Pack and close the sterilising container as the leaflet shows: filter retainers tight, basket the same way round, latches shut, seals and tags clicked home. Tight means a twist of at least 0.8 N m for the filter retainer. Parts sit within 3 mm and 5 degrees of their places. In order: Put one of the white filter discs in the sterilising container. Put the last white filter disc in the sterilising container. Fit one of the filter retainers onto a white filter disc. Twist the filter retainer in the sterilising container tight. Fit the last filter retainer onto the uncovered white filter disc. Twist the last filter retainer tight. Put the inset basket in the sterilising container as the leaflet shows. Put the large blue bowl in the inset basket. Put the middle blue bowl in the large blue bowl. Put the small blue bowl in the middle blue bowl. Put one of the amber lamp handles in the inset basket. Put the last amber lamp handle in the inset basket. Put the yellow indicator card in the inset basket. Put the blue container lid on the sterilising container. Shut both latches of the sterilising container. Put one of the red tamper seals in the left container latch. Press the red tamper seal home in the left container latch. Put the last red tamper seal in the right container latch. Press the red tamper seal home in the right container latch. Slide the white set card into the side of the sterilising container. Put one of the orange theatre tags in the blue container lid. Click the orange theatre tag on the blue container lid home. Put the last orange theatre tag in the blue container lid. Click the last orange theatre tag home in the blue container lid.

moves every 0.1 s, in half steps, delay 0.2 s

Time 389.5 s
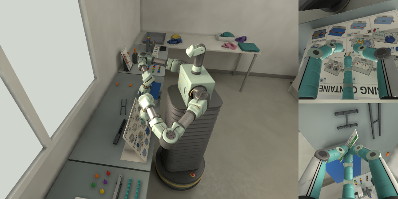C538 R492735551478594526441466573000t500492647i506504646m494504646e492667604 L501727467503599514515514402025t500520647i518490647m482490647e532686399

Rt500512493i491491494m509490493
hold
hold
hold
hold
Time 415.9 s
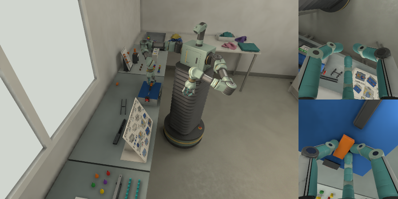C538 R509757640502600498402503519020t500470649i510507647m490506647e492676706 L589727556493599513573514432025t500520647i518490647m482490647e656686522

Ri498495498m501496498
hold
hold
Rt500494499i502499499m501499500
Rt500496498i503499499
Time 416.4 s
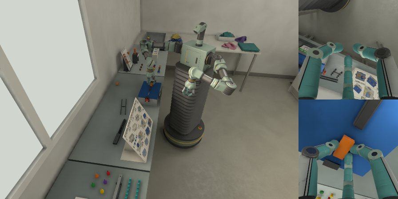C538 R509757639502600498402503519019t500470649i509506647m490506646e492676706 L589727556493599513572514432025t500520647i518490647m482490647e656686522

Rt500496498i504498499m501498500
Rt500495499i503499500m501498501
Rt500491500i500500501m500499501
Rt500491501i497501501
Rt500495501m499500500
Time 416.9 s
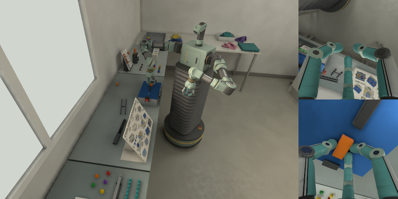C538 R509757639502600498402502519023t500465647i512505646m490505647e492676706 L589727556493599513572513432025t500520647i518490647m482490647e656686522

Ri498500500m498500499
Rm496501500
Rm496501500
Rm497501500
Ri501500499m499501500
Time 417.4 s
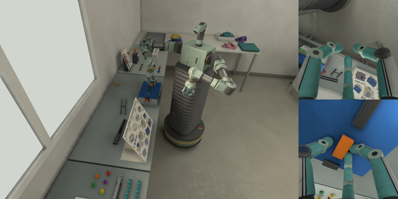C538 R509757639502600498402502519028t500457648i510506647m489506647e492676706 L589727556493599513572514432025t500520647i518490647m482490647e656686522

Ri501500500m501500500
Rm502500500
R499496502m504499500
R496494502m505498500
R496486502502498501500
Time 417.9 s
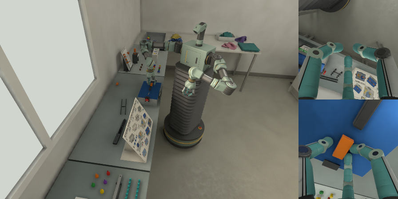C538 R509757639502600498402502519030t500457648i510506647m488507646e492676706 L589727556493599513572514432025t500520647i518490647m482490647e656686522

R499478502t500503499i499500500m500499500
R502472501502500501500t500504499m498501500
R504472500502500501500
R513480499t500502499
R521490497502500501500t500502499
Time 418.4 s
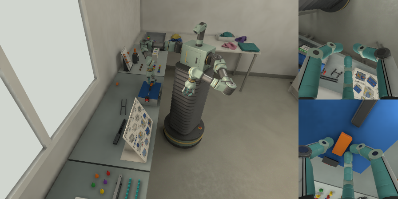C538 R508754640501600498402502518026t500460648i510506647m491505647e492674706 L589727556493599513573514432025t500520647i518490647m482490647e656686522

R529498495502500501500e497492472
R529502495503500502500e495494471
R521504497
R513510499
R506518502
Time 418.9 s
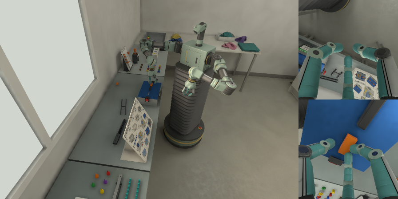C538 R512753639500600500402500519025t500462647i510506647m490506647e492672703 L589727556493599513572514432025t500520647i518490647m482490647e656686522

R503524502
R501526503
R502534504i502500501
R502540504m501501502
R502542504i504502503m502502503
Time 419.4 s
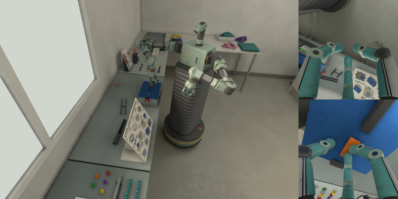C538 R513755638499600500402499518024t500462647i509505646m489505646e492673701 L590727556493599513572514432025t500520647i518490647m482490647e656686522

R503542502i505503505m505502503
Ri504503505m508502502
Ri503503505m511502501
R497500498500500500500
hold
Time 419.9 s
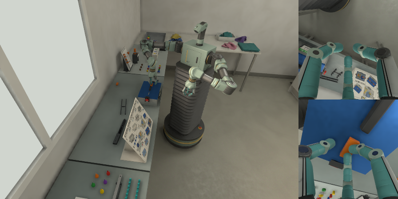C538 R513755638498600500402498519024t500462647i509505645m489505645e492674701 L590727556493599513572514432025t500520647i518490647m482490647e656686522

R497502501i503502501m495503501
Ri506504500m489505500
Ri508506500
R504498505i510508502m489506500
R506476509499500497500i510508503m490506502
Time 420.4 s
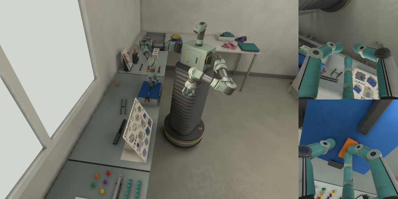C538 R512755637498600500402498519020t500463646i508504645m493504645e492673700 L589727555493599513573514433025t500520647i518490647m482490647e656686522

R508454510i507507504m493504503
R507438507498500496500i500500502m503499502
R504438505i494495500m507496500
R503456502i492494498m508495499
Ri494495498m506497499
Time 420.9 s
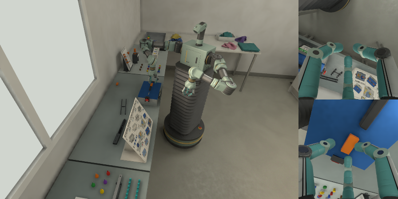C538 R513749639500600500402500519038t500463646i518513649m481511648e492671703 L589727556493599513572514432025t500520647i518490647m482490647e656686522

hold
hold
hold
Rt500494500
hold
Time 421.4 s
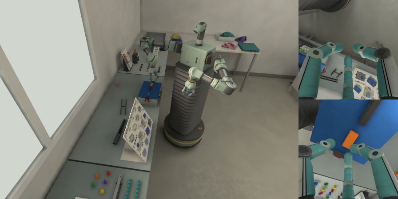C538 R513744639501600499402501519025t500463646i511506647m490506647e492668705 L589727556493599513573514432025t500520647i518490647m482490647e656686522

hold
hold
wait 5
R491500504
R480504506
R474506507500498500500
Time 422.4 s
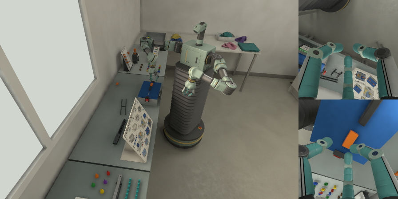C538 R513744639500600499402501519029t500457646i510506647m490506647e492668705 L589727556493599513573514432025t500520647i518490647m482490647e656686522

R477506507
R485502505
hold
hold
hold
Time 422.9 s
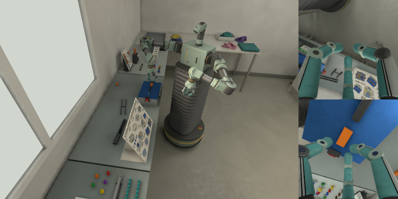C538 R509745640501600499402501518029t500457646i510506647m490506647e493669707 L589727556493599513572514432025t500520647i518490647m482490647e656686522

R503516499502500501500
R504536498
R504548498502500501500
R501546498
R500540500
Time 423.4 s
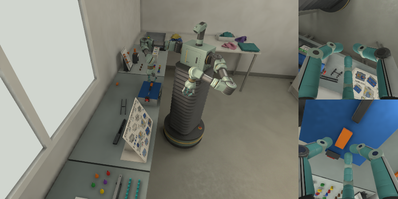C538 R509749640500600500402500518029t500457646i510506647m490506647e493670706 L589727556493599513572514432025t500520647i518490647m482490647e656686522

R502534501
R503522502
hold
R502500501
hold
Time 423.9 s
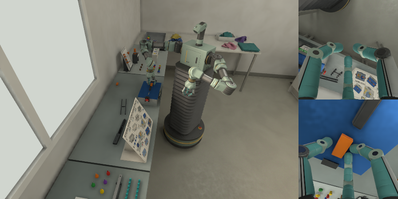C538 R509757640500600500402500518029t500457646i510506647m490506647e492675704 L589727556493599513572514432025t500520647i518490647m482490647e656686522

hold
Rt500506501
Ri499500500m499500500
Rt500507501
Rt500507501
Rt500507501
Rt500507501i501500500m501500500
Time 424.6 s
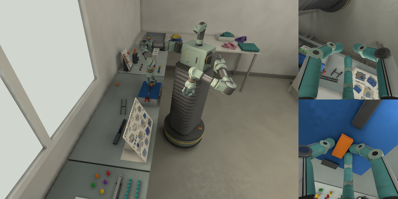C538 R509757639500600500402500518025t500462647i510506647m490506647e492675704 L589727556493599513573514432025t500520647i518490647m482490647e656686522

Rt500508500
hold
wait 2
R497484501
R497466501
R499440502
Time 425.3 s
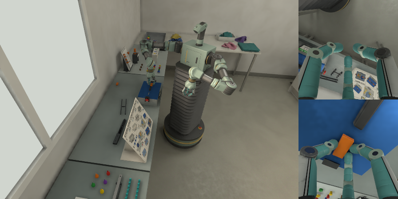C538 R509757639501600500402501518021t500468649i510506647m490506647e492675704 L590727556493599513572514432025t500520647i518490647m482490647e656686522

R501426503
R503426502t500502499 L503498502
R504438500
R503460499t500501500
hold
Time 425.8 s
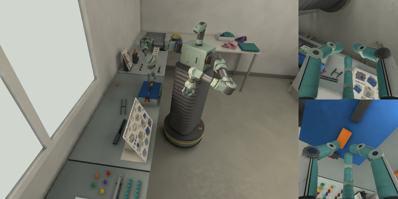C538 R508746640500600500402500518017t500473648i510506647m490506647e493669706 L589727556493599513572513432025t500520647i518490647m482490647e656686522

R502492501
hold
hold
hold
hold
Rt500495499
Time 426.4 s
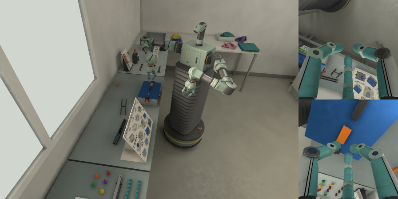C538 R508741639500600500402500518017t500474648i510506647m490506647e493667706 L589727556493599513573514432025t500520647i518490647m482490647e656686522

hold
Rt500495499
Rt500493499
Rt500492500
Rt500492500
Rt500492500
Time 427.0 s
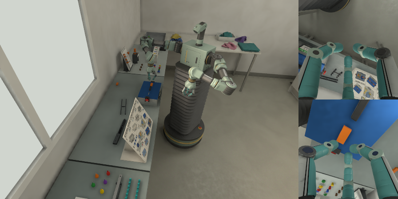C538 R508741639500600500402500518021t500468647i510506647m490506647e493667706 L589727556493599513573514432025t500520647i518490647m482490647e656686522

hold
hold
hold
hold
R502512501
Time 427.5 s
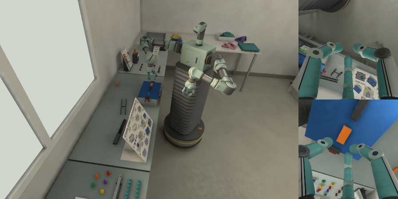C538 R509741639500600500402500518028t500457647i510506647m490506647e493667706 L589727556493599513573514432025t500520647i518490647m482490647e656686522

R502526501
R502524501
hold
hold
hold
hold
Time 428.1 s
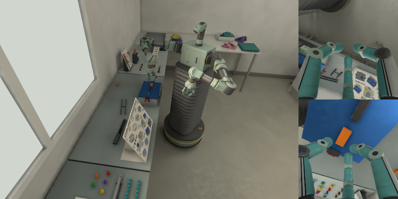C538 R508745639500600500402500518028t500457647i510506647m490506647e493669706 L589727556493599513573514432025t500520647i518490647m482490647e656686522

hold
R502518501
R502538501
R502550501499502502500
R502548501
R503542502
R503536502500500500500e496516491
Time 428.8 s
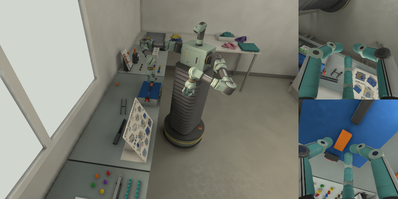C538 R508751639500600500402500518028t500457647i510506647m490506647e492671705 L589727556493599513572514432025t500520647i518490647m482490647e656686522

R502522501e498508489
R502510501e498502492
hold
Rm499500500
hold
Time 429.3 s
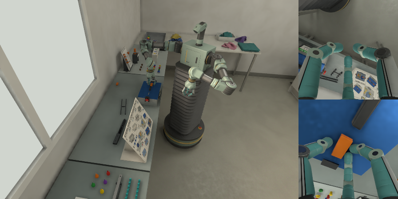C538 R508757639500600500402500518028t500457647i510506646m490506647e492675704 L589727556493599513572514432025t500520647i518490647m482490647e656686522

Rt500509500i499500500
Rt500506502m498500501
Rt500504502i499500501m499500501
hold
Ri501500500m501500499
Ri500500499m501500499
hold
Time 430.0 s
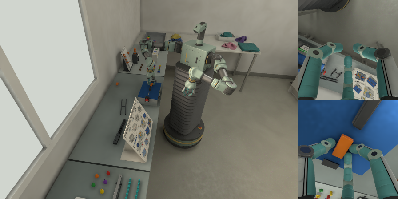C538 R509757639500600500402500518025t500463649i510506647m489506647e492674704 L589727556493599513573514432025t500520647i518490647m482490647e656686522

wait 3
R501484503
R501466503
R502440501
R502426501
R503426502
R503438502
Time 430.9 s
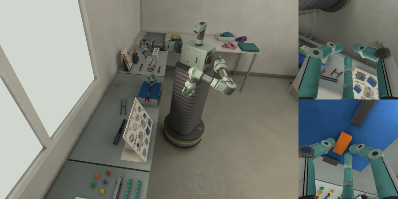C538 R508753639500600500402500518024t500462649i510506646m490506646e492672705 L589727556493599513572513432025t500520647i518490647m482490647e656686522

R503460502
hold
hold
hold
Rt500498498
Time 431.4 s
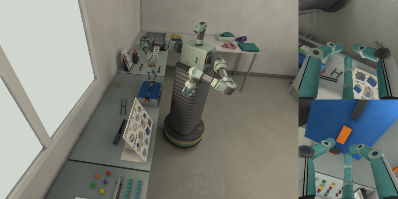C538 R509741640500600500402500519024t500462649i510506646m490506646e493666707 L589727556493599513572514432025t500520647i518490647m482490647e656686522

Rt500496498
Rt500495498
hold
hold
hold
hold
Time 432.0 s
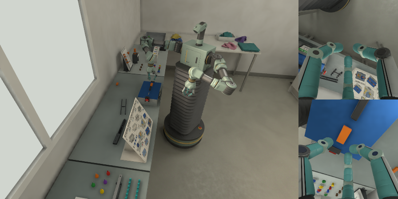C538 R509741640500600500402500518028t500458647i510506646m490506646e493666707 L589727556493599513572514432025t500520647i518490647m482490647e656686522

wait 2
B503498504
B513494516
B525489533
B535484546
R490504493 B540482551
B538483548
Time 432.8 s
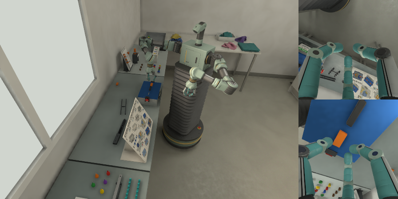C538 R506740633499600499401499514028t500457646i510506646m490506646e485667698 L591727553492599512576514436025t500520647i518490647m482490647e657686521

B530487539
B517492524
hold
hold
hold
